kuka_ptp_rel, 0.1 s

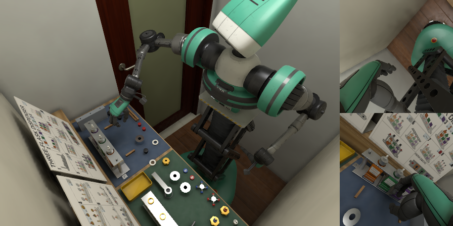R joints 34 77 -42 124 46 -65 52, 450 -304 1026, 1 -4 -100, 100 -7 1, 21, tips 16 31 123, 23 66 124, 6 67 124, -10 40 65, -21 39 59. L joints -57 17 9 136 -149 103 -89, 26 209 833, -37 -74 -56, 25 -66 71, 96, tips 15 12 123, 21 -106 124, 4 -106 125, -13 -107 122, -28 -104 102. Torso joints 368. Base. Camera 725 335 1846, -45 -48 -76, -72 69 0

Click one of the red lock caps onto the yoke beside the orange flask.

R: PTP_REL {A1 -3.07, A2 3.65, A3 -1.24, A4 2.66, A5 -2.77, A6 3.99, A7 3.96}
R: GRIP(28.9)
R: SET_middle({middle_x -0.3, middle_y 0.1, middle_z -1.1})
